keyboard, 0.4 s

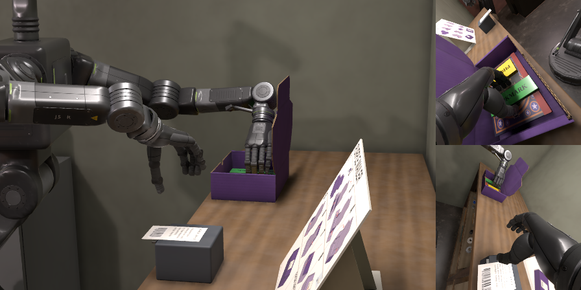R -98 380 1363, 13 98 16, 61 -21 76, 70, tips 15 5 124, 21 89 125, 4 89 125, -12 90 122, -28 92 108. L 91 510 1884, 0 100 0, 24 0 97, 52, tips 15 -13 125, 21 -80 125, 4 -80 125, -13 -81 122, -28 -82 109. Base. Camera 1398, 0 22 97, 100 2 0

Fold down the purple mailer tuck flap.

L> a1 r78
